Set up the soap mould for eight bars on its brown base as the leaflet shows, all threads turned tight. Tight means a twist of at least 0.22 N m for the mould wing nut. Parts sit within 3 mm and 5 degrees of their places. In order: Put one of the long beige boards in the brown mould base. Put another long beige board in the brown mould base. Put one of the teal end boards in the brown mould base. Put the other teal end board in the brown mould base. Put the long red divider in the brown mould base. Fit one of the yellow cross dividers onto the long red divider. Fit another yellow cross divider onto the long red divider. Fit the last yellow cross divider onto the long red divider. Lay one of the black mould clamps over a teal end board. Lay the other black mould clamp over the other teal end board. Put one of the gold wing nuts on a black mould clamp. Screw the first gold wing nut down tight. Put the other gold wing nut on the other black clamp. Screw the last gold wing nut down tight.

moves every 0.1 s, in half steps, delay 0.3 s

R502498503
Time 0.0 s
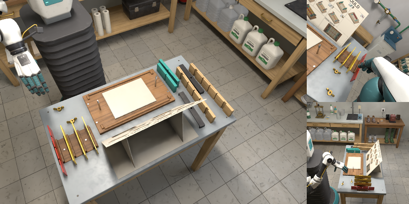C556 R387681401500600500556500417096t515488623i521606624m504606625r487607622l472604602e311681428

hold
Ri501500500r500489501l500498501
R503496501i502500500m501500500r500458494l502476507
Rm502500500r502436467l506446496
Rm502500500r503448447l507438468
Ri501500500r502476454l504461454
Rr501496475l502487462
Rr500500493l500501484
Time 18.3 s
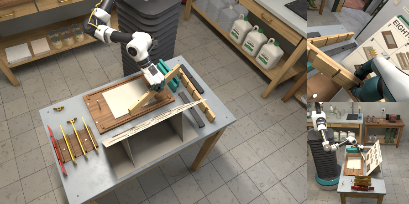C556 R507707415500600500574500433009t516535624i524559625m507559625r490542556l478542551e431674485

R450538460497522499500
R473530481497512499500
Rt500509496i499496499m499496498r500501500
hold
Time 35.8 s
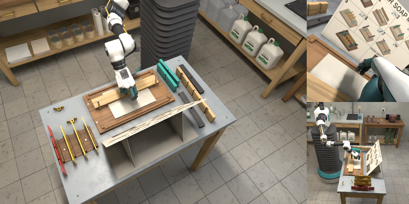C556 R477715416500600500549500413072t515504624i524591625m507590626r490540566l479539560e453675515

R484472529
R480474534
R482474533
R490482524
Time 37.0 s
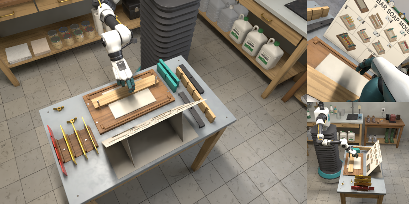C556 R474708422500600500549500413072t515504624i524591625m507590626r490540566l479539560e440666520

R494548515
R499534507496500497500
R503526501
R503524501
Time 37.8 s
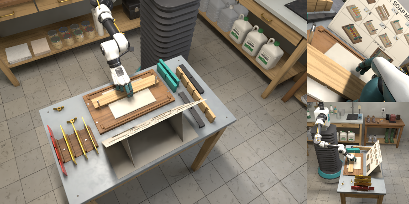C556 R472726426505599491549490413072t515504624i524591625m507590626r490540566l479539560e437669528

R510502490t499502501
R510502490
Rt500507501
Rt500509501
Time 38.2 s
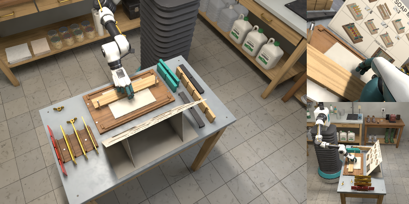C556 R472727425505599491549490413075t515501624i524591625m507590626r490540566l479539560e440673527

Rt500512501
Rt500513501
Rt500514501
R503498498t500515501
R503494496t500516501
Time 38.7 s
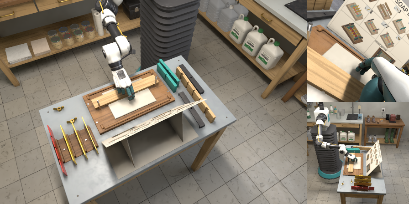C556 R473727424505600492549491413079t515497624i524591625m507590626r490540566l479539560e442674526

R503492496t500517501
R503488498t500517501
R505484497t500518500
R505482497t500518500
R507480496t499518500
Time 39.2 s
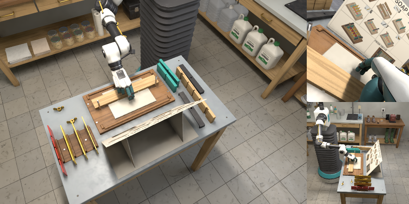C556 R473727424505600492549491413077t515498624i524591625m507590626r490540566l479539560e441674526

R507480496t499519500
R506480494
R506482494t500519500
R508482493t500520500
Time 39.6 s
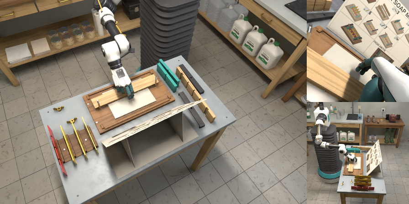C556 R473725424505600492549490413075t516500624i524591625m507590626r490540566l479539560e440672526

R508482493
R508484493t499520500
R508490493t499521500
hold
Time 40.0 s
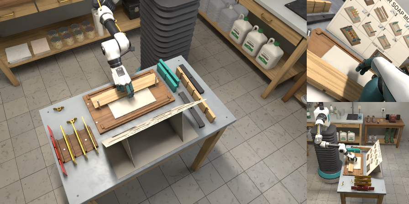C556 R473723424505600492549490413075t515501624i524591625m507590626r490540566l479539560e439670526

Rt500521500
Rt500522500
hold
R507492492
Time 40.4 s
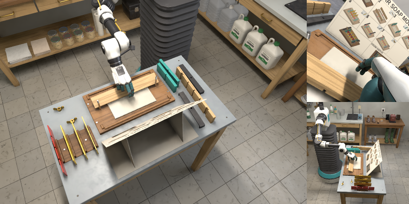C556 R473721424505600492549491413074t515502624i524591625m507590626r490540566l479539560e439669526

R508488491t500522499
R508484491
R509484488t500523499
R511484487
R511486487
R511490487
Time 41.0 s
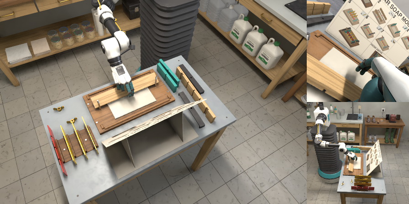C556 R473720424505600492549491413073t515502624i524591625m507590626r490540566l479539560e438669525

R511492487t501518500
R511496487t501515500
R511498487t501512500
Rt501508500
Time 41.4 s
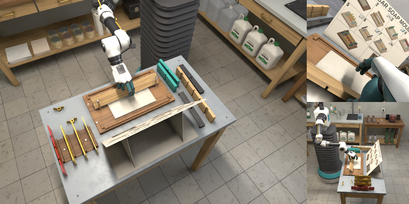C556 R474716422504600492549491413067t514508624i524591625m507590626r490540566l479539560e439669524

Rt501503500
Rt502497501
Rt502493501
Rt502490501
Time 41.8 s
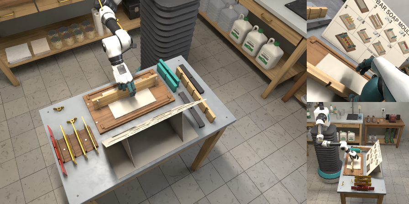C556 R475714420504600491549490413057t514519624i524591625m507590626r490540566l479539560e442670522

Rt502489500
Rt502491500
Rt502495500
Rt502498500
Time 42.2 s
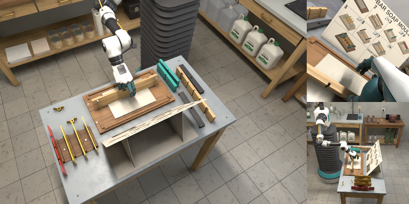C556 R475714420504600491549490414063t514513625i524591625m507590626r490540566l479539560e442670522

hold
Rt501503500
hold
R504498500t501505501
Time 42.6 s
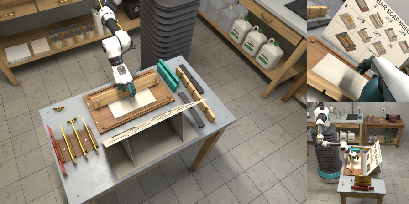C556 R475715420505600491549490413075t515500624i524591625m507590626r490540566l479539560e442670522

R506496494t501505501
R510494490t501506501
R511494487t501507501
R511496487t501507501
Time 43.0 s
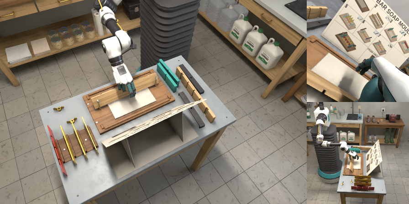C556 R475715420505599491549490414076t515500624i524591625m507590626r490540566l479539560e442670522

R511496487t501508501
R511498487
R508500491
R508500491t501503500
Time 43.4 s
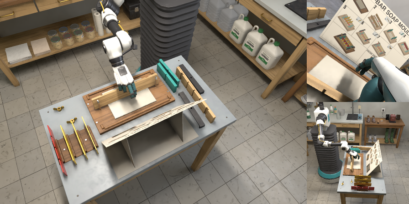C556 R476714417505600491549490413074t515501625i524591625m507590626r490540566l479539560e445672520

R508500493
R508500493t500501499
R506498494
R505494497
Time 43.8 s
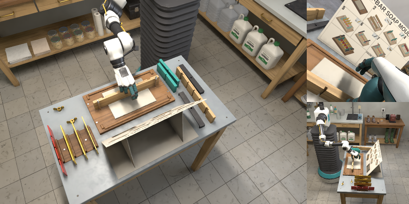C556 R478713415505600491549490413070t515506625i524591625m507590626r490540566l479539560e449674518

R502488499
R501480502
R500474504t500504501
R501478506t500499500
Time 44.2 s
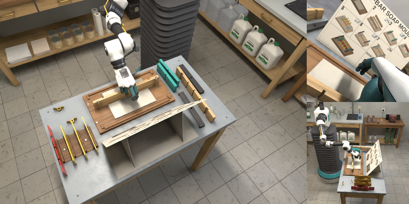C556 R479713413505600491549490413073t515502624i524591625m507590626r490540566l479539560e451675517

R501486506t499497500
hold
hold
R501496502
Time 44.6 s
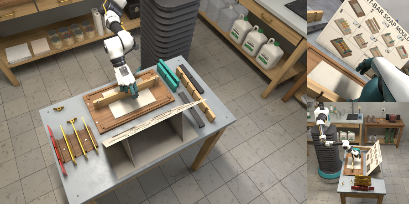C556 R479710414505599491549490413070t515506624i524591625m507590626r490540566l479539560e449673517

Rt500506500i500494500m500495500
R498496508501500502500t500513500i500487500m500488500
R493496513504500503500t500513500i500487500m500488500
R492496518506500503500t500512500i500488500m500488500
R492496518506500503500t500510500i500488500m500488500
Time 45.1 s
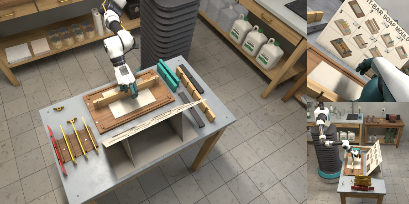C556 R479709414505599491549490413067t515506624i524588625m507588626r490540566l479539560e448672517

R492496518505500504500t500509500i500495500m500494500
R493496516504500503500t500502500i500495500m500494500
R494498517505500502500t500502500
R494498517505500502500m500497499
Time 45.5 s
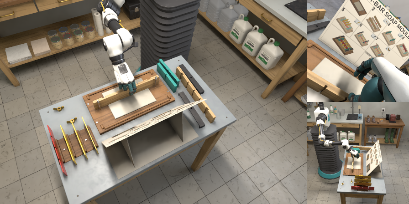C556 R477709417503600495549494413036t515521624i524571625m507572626r490540566l479539560e446671518

R492498518506500503500t501510498i499495499m500494498r500500498l500500498
R493496516505498504500t500502500i500499500m500499500r501500500l500500499
R495496512m500501500r500500501l501500500
Ri500502501m500503501l500500501
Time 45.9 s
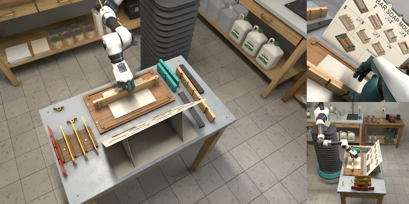C556 R475710420501600498549498413029t515524624i524569625m506568625r490540566l479539560e443669519

Rl500500501
hold
hold
R502520503500502500500
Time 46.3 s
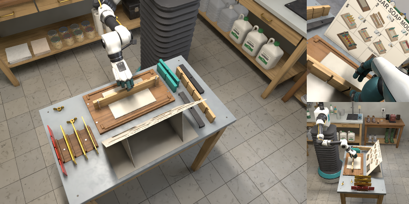C556 R474710422500600500550500413027t515526624i524568626m507568625r490540566l478539560e441667520

R502542503
R502554503
R503544501500500500500
R503528501
hold
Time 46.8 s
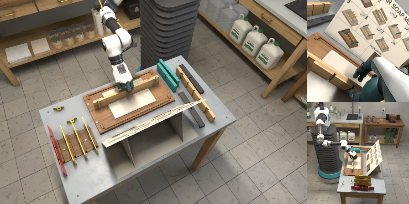C556 R474715422500600500549500413027t515526624i524568626m507568625r490540566l478539560e442669521

hold
hold
Rt500505500i500494500m500495500
hold
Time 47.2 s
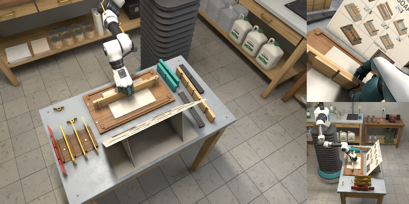C556 R474721422500600500549500413027t515526624i524568626m507568625r490540566l478539560e446674521

Rt500505500i500493500m500495500
Rt500504500i500493500m500495500
Rt500504500i500493500m500495500
Rt500504500i500493499m500495500
Rt500499500i500499499m500495500
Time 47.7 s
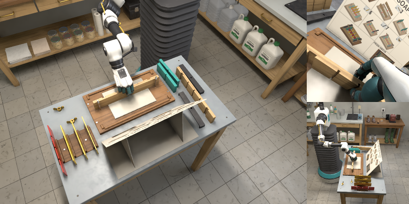C556 R474721422500600500549500413018t515530624i524562626m506563625r490540566l478539560e445674521

Rt500504499i499495499m500498499
Rt501513496i499493497m499496497r500500498l501500498
Rt502521493i498489496m499494496r500500497
R501486502t502522492i498489496m499492496l501500497
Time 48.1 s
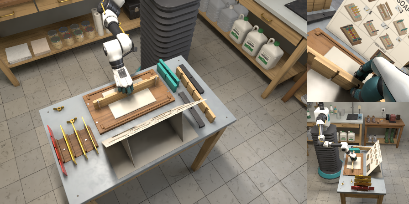C556 R474721422500600500549500413012t515531625i524558626m507558626r490540566l478539560e445674521

R501464502r500500497l501500497
R501446502i497488496r500500497
R502440503t502520493l501500497
R502440503r500500497
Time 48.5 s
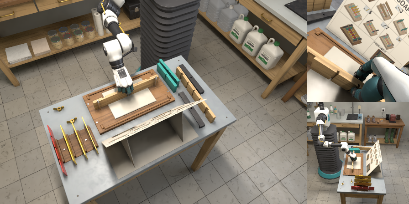C556 R474720422500600500549500413010t515533624i524557626m506558625r490540564l479539558e445673521

R501440502
R506438494r500501497l500500498
R514438485
R525456467500504500500
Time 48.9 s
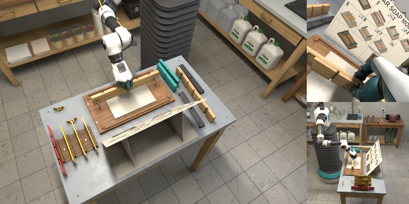C556 R474710422500600500549500413009t515533624i524557626m506558625r490540561l479539554e441667520

R538490444500506500500r500501498l500501499
R548524431
R549544429
R543556434
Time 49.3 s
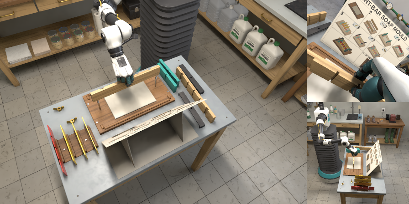C556 R476699418500600500548500412009t514533624i524557626m506558625r490540558l479539553e445666515

R534562442497496499500t503520493r499501499l500501499
R521550460496494500500
R509524483
hold
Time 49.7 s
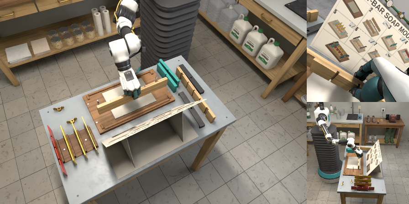C556 R485707404501600501547501412009t514533624i524557626m506558625r490541557l479540552e470673503

hold
hold
hold
R501506502499502498500
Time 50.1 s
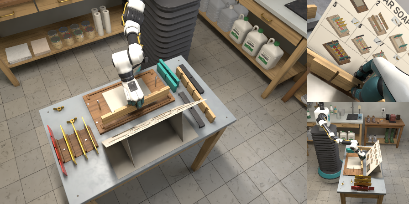C556 R488714398501600499549499413009t514533624i524557626m506558625r490542556l478541551e478671499

R499516503498504497500
R498522505498506497500
R498520505496506497500
R500514504
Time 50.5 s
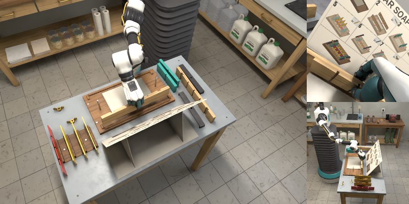C556 R487715398501600499549499413009t514533624i524557626m506558625r490542556l478541551e478671499

R502508503
R500502504
R498502505
R500502504
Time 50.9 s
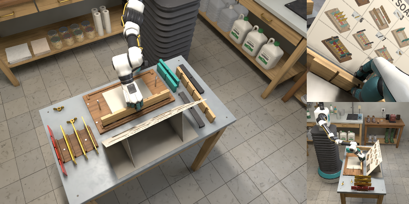C556 R487720398503600497546496411009t514533624i524557626m506558625r490542556l478541551e478673500

R505502504
R502500503
R497500502
R497498504
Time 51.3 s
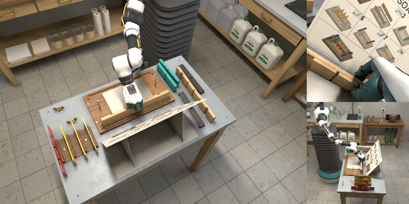C556 R487722398503600497546496411009t514533624i524557626m506558625r490542556l478541551e478674501

R500500504
hold
R502498503
hold
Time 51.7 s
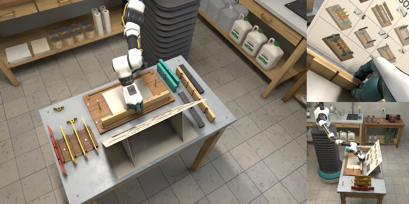C556 R487722398503600497546496411009t514533624i524557626m506558625r490542556l478541551e478674500

hold
Rt502510497i499494498m500496498
Rt501500500i500499500m500499500
Rt500498500i500502500m500502500
Rt500496500i500504500m500504500
Rt500492500i500514500m500510500r500499502l500499501
Rt500491500i500512499r501497503l501498505
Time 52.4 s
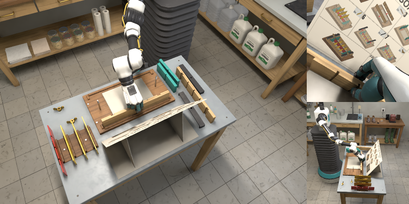C556 R487723398503600497546496411011t514532624i524558626m506559625r490542556l478541551e479674500

Rt501496500i500507499m500506500r500499506
Rt501500500
Ri500499500r500500503l500500502
Ri500499500r500500502l500500502
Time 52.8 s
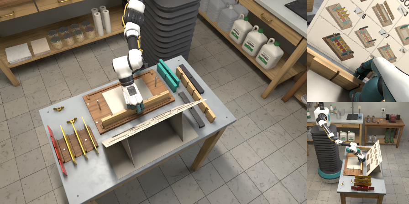C556 R487723398503600497546496411030t514524624i524569626m506568625r490540559l478539554e479674500

R502474503500502500500r500500502
R506440506504504503500r500500502l500500502
R517424509505512504500r500500502
R528434514505526504500r500500502l501500502
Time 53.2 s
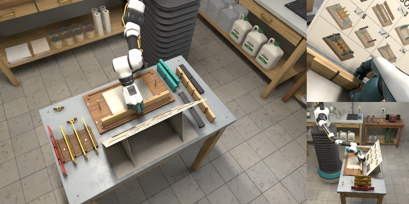C556 R487723398503600497546496411029t515525624i524569625m506568625r490540563l478539557e479674500

R540458519502536503500
R544474521501540502500
R544486521500540500500
R543490519500540500500
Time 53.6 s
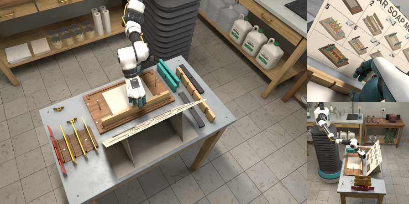C556 R491711400500600500534500406029t515525624i524569625m506568625r490540565l479539559e478674501

R543492519500540500500
R543490519501540502500
R546490520501540502500
R549490521500540500500
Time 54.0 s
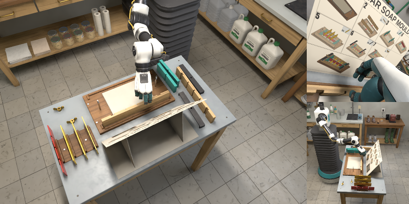C556 R500708404500600500506500400029t515525624i524569625m506568625r490540566l479539560e485681504

R550494524500540500500
R554498527500540500500
R561500530501540502500
R566502532501540502500
